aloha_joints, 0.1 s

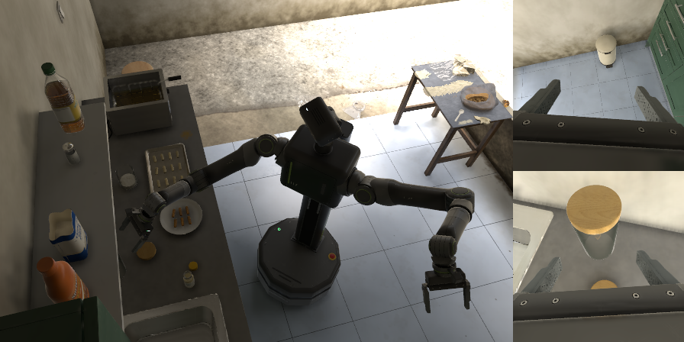R joints 47 44 72 24 -80 20, 715 -533 189, 64 -30 -71, -43 -90 0, 110. L joints 19 116 94 -96 80 35, 457 624 434, 48 48 -73, 53 -83 -20, 110. Torso joints 744. Camera 1189 291 1779, -53 -28 -80, -50 87 3
[0.339, 2.031, 1.642, -1.671, 1.399, 0.608, 1.00, 0.816, 0.774, 1.253, 0.412, -1.397, 0.351, 1.00, 0.744]

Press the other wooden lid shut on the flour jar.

[0.337, 2.032, 1.642, -1.670, 1.397, 0.609, 1.00, 0.706, 0.784, 1.388, 0.471, -1.505, 0.413, 1.00, 0.744]
